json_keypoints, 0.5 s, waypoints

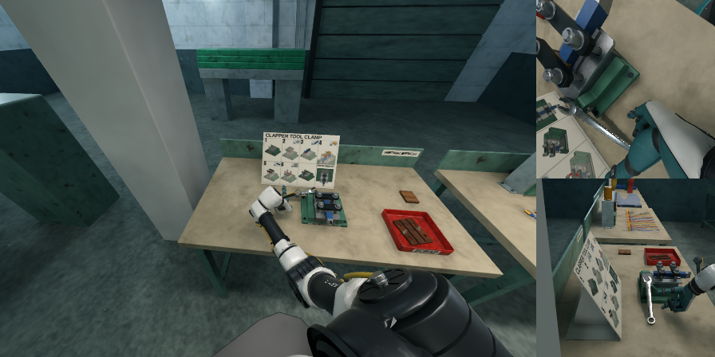R 533 -460 917, 67 -66 -33, -50 -7 -86, 70, tips 15 -12 123, 15 102 125, 6 44 74, -10 40 67, -22 39 59. Base. Camera 63 -49 1568, 65 -41 -65, -53 -85 0
{"arm": {"points": [452.6, -380.9, 956.6, 555.8, -457.0, 955.6, 510.8, -463.5, 877.7], "thumb": [14.7, -12.4, 122.8], "index": [15.0, 101.9, 124.9], "middle": [5.8, 43.6, 74.5], "ring": [-9.9, 40.2, 66.6], "little": [-21.7, 39.3, 59.3]}, "base": [0.0, 0.0, 0.000]}

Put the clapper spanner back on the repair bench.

{"arm": {"points": [459.8, -377.5, 963.0, 541.7, -470.1, 957.3, 518.8, -467.1, 901.3], "thumb": [15.1, 11.5, 113.3], "index": [15.1, 85.6, 118.9], "middle": [5.7, 43.5, 74.1], "ring": [-10.0, 40.2, 66.8], "little": [-21.0, 38.6, 60.1]}, "base": [-0.1, -0.2, -0.001]}
